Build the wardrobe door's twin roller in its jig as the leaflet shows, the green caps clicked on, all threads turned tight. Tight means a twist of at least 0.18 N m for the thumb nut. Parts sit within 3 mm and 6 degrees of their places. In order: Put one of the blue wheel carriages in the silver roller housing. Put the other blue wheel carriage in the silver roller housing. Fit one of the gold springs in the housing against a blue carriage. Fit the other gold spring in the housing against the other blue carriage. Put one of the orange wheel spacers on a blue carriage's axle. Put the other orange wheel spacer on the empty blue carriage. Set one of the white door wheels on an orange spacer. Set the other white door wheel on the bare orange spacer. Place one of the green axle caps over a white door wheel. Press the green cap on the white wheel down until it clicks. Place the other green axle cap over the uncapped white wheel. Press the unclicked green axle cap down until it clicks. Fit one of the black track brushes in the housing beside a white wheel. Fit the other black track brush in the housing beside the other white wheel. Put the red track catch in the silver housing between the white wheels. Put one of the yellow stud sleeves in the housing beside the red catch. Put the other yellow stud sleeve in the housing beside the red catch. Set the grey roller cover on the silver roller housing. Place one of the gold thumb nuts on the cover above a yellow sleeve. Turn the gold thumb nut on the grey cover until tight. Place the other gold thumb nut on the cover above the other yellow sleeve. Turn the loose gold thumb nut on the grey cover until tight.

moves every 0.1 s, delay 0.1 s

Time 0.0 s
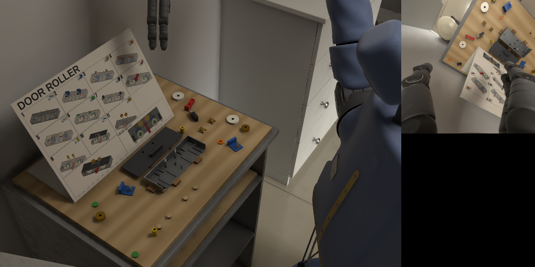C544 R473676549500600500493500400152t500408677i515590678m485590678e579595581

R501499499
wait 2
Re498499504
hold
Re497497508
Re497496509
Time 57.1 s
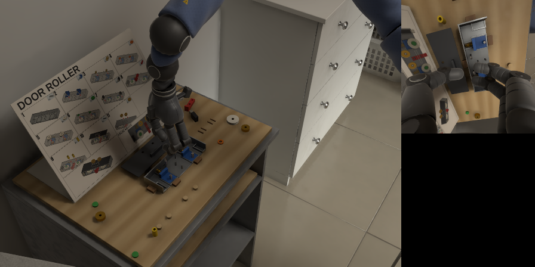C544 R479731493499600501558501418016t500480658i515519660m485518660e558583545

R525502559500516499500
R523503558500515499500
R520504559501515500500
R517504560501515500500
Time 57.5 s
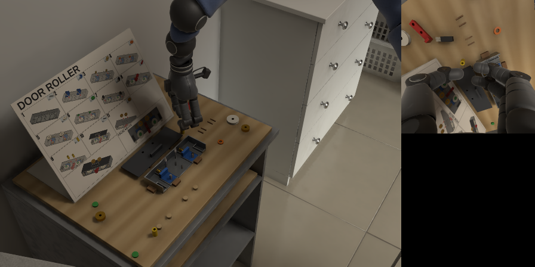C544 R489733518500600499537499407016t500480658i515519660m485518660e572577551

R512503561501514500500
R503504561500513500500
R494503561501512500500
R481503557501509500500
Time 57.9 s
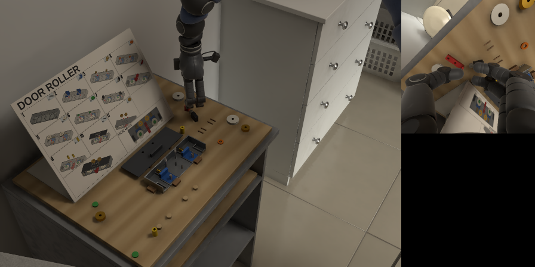C544 R492735545500600499517499401016t500480658i515519660m485518660e578578554

R470502552501506500500
R460503545501503500500
R454503540
R453506534
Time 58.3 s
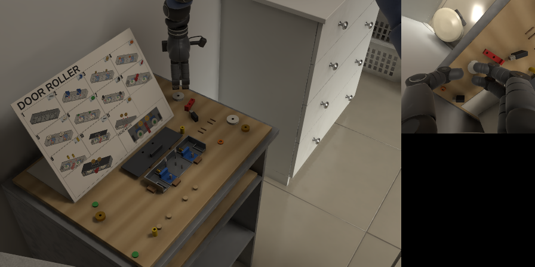C544 R478737566501600499509499400016t500480658i515519660m485518660e567587554

R457510530501500501500
R468511522
R480509513
R492505505
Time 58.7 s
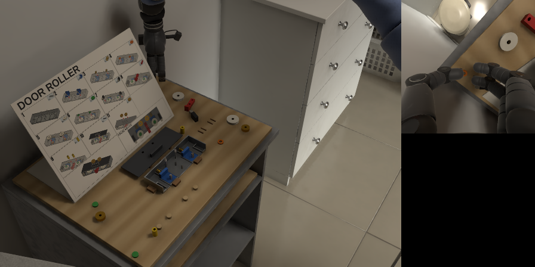C544 R462742578501600499509499400016t500480658i515519660m485518660e556598552

hold
R501498499
hold
hold
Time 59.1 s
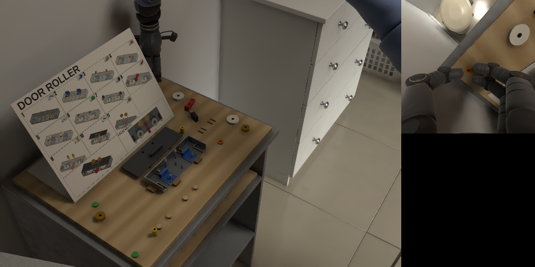C544 R460742579500600500509500400016t500480658i515519660m485518660e555598552

hold
hold
R501498499
hold
hold
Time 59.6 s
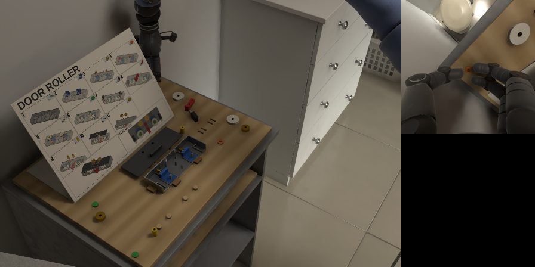C544 R460743579500600500509500400016t500480658i515519660m485518660e555598552

hold
R502502499t500499501i500501500m500502500
R503507499
R503511499t500499500
R502512499
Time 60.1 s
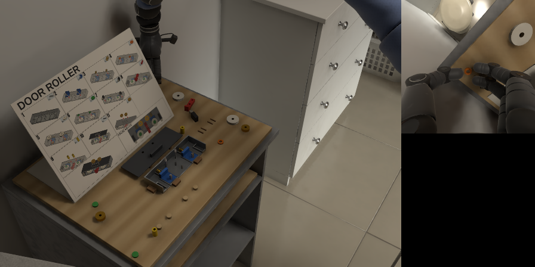C544 R460746579500600500509500400018t500479659i515520661m485520660e555600553

R501509499
R501505500
hold
hold
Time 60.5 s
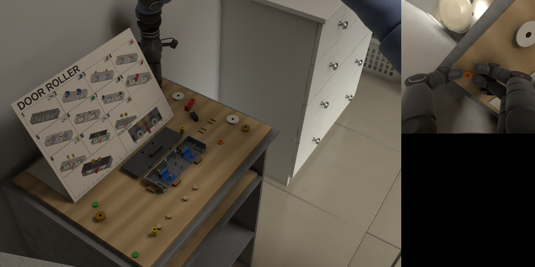C544 R460749578500600500509500400019t500479658i515520660m485520660e554602553

Rt500505500i500495500m500495500
hold
R502501501
Rt500503500i500495500m500495500
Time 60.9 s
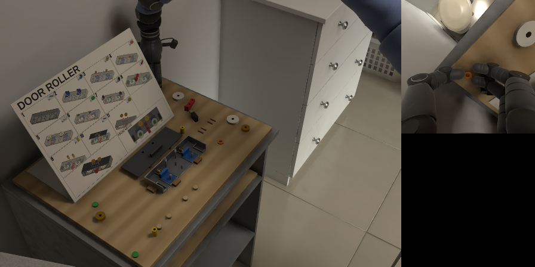C544 R460749579500600500509500400011t500483658i515517660m485516660e554602553

Rt500503500i500495500m500495500
Rt500500501m500499500
Rt500498500i500495500
Ri500495500
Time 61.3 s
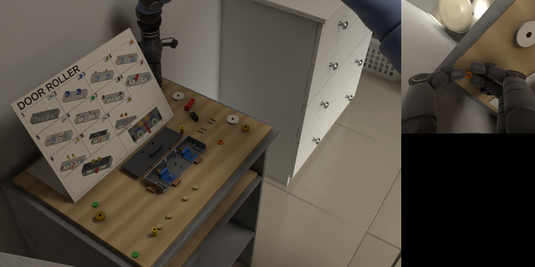C544 R460749579500600500509500400008t500484658i515512660m485516660e554602553

hold
Rt500501500i500501500
Rt500503499i500499499m500498499
hold
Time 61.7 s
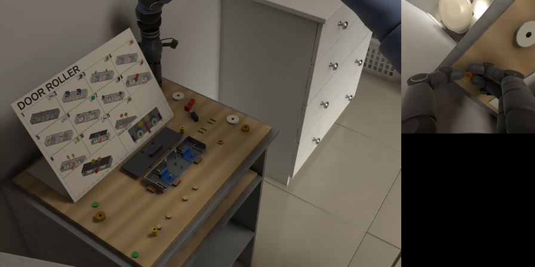C544 R460749579500600500509500400007t500483658i515510659m485516660e554602553

R502500500t500503499
R502498500
R502493500
R502485500m500496499
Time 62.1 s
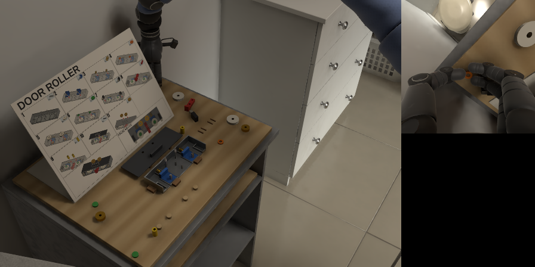C544 R460748579500600500509500400006t500484658i515509659m485516660e555601553

R501481500
R501482499
R501488499
R501494499
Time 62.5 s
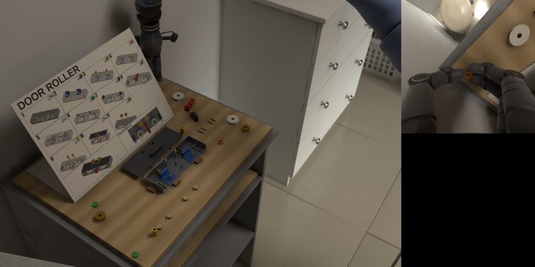C544 R460742579500600500509500400006t500484658i515509659m485516660e556598553

hold
hold
hold
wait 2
R502497500
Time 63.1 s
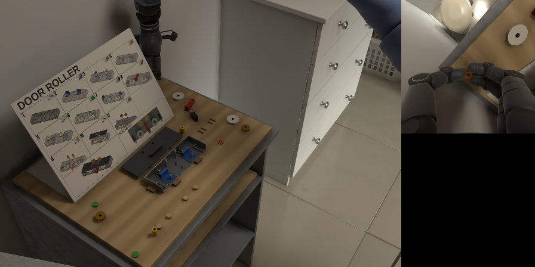C544 R460742579500600500509500400006t500484658i515509659m485516660e556598552

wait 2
R502498500
hold
R502497499
R507494495
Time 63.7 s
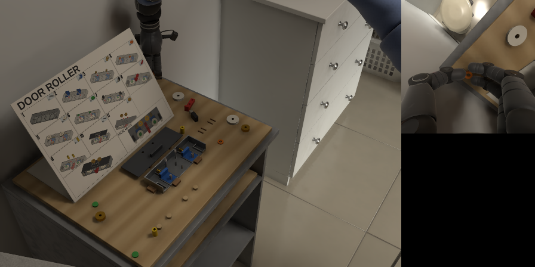C544 R461741579500600500509500400006t500484658i515509659m485516660e556597552

R514490490
R526486482
R538485474500501500500
R545488467
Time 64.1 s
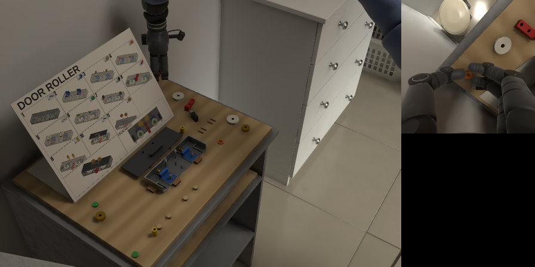C544 R471737572500600500508500400006t500484658i515509659m485516660e565588554

R547492464
R546496460
R543497457499499499500e520484500
R537497452
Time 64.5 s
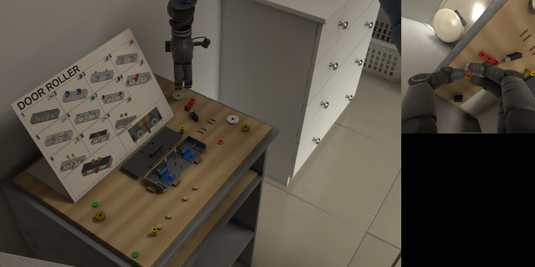C544 R490735555499600501509501400006t500484658i515509659m485516660e578579555

R529497448499499499500
R521497443499498499500
R513497441
R506497440500498499500
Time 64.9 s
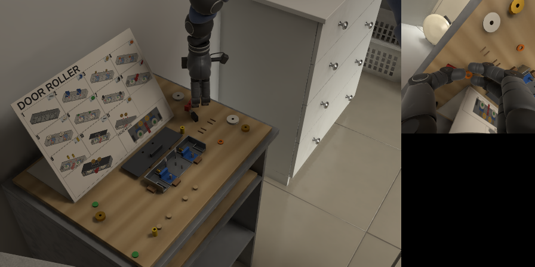C544 R499734532500600501511501401006t500484658i515509659m485516660e581576554

R500498439499497500500
R496500439499497500500
R494502441499498500500
R493508444499498500500
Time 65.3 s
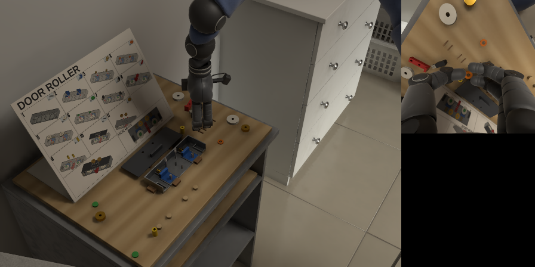C544 R498734506500600501514501401006t500484658i515509659m485516660e572581553

R493512450499498500500
R495513465
R498511480499499500500
R500505492
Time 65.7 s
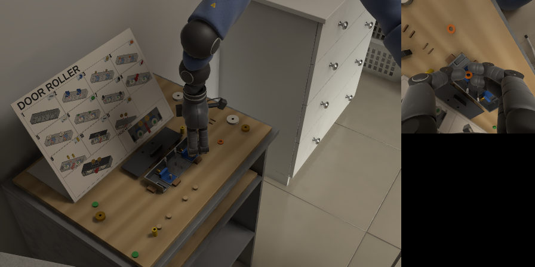C544 R495740490500600500517500401006t500484658i515509659m485516660e561591552

R501500497
hold
hold
R501499500
hold
